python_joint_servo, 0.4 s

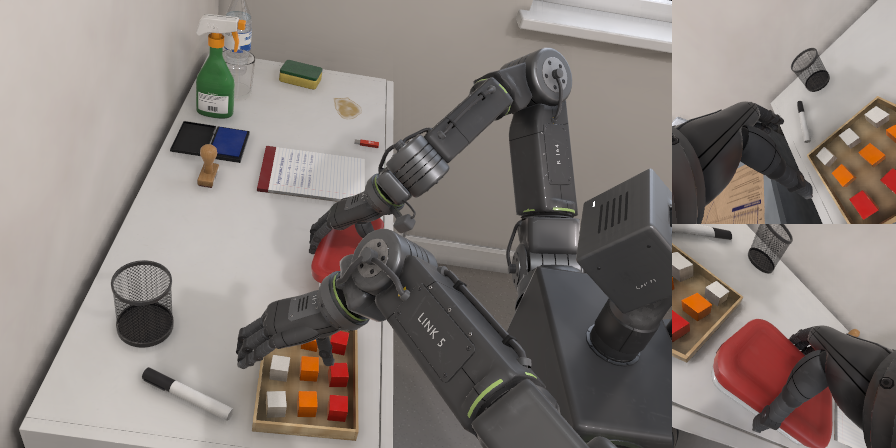R joints -9 133 34 132 105 -64 70, 396 -208 832, -12 -1 -99, 99 -11 -12, 81, tips 13 -18 100, 18 94 101, 3 90 105, -10 90 102, -24 87 86. L joints 151 28 -119 110 106 -68 73, 462 65 904, 0 0 -100, -100 0 0, 81, tips 13 10 103, 18 -89 104, 3 -90 105, -11 -90 102, -24 -88 86. Torso joints 398. Camera 456 558 1531, -4 -77 -64, -99 -7 14
right.servo_j([-0.160, 2.315, 0.595, 2.308, 1.828, -1.110, 1.213])
right.gripper.move(0.081)
right.move_thumb(0.013, -0.018, 0.100)
right.move_index(0.018, 0.094, 0.101)
right.move_middle(0.003, 0.090, 0.105)
right.move_ring(-0.010, 0.090, 0.102)
right.move_little(-0.024, 0.087, 0.086)
left.servo_j([2.644, 0.486, -2.076, 1.915, 1.849, -1.183, 1.277])
left.gripper.move(0.081)
left.move_thumb(0.013, 0.010, 0.103)
left.move_index(0.018, -0.089, 0.104)
left.move_middle(0.003, -0.090, 0.105)
left.move_ring(-0.011, -0.090, 0.102)
left.move_little(-0.024, -0.088, 0.086)
torso.move(0.398)

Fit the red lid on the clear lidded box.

right.servo_j([-0.139, 2.292, 0.591, 2.368, 1.773, -1.106, 1.275])
right.move_thumb(0.012, -0.015, 0.101)
right.move_index(0.018, 0.092, 0.102)
right.move_middle(0.003, 0.085, 0.106)
right.move_ring(-0.010, 0.087, 0.103)
right.move_little(-0.023, 0.087, 0.087)
